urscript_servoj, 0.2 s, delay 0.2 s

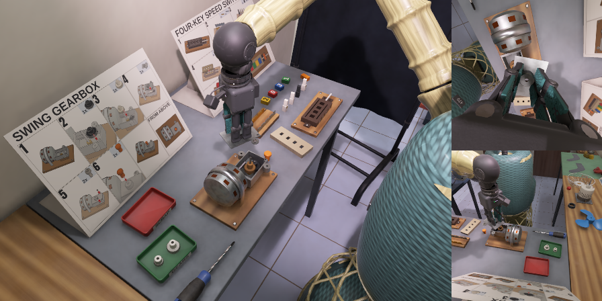R joints 130 18 76 110 -52 -81 24, 541 103 178, -3 -5 -100, 85 -52 -1, 24. Torso joints 395. Camera 190 639 761, 41 -56 -72, -81 -59 0
servoj([2.2774, 0.3219, 1.3207, 1.9189, -0.9057, -1.4206, 0.4153])
rq_move(199)
set_torso([0.395])

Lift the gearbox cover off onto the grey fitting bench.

servoj([2.3094, 0.2663, 1.1626, 1.7826, -0.7965, -1.3835, 0.8878])
rq_move(220)
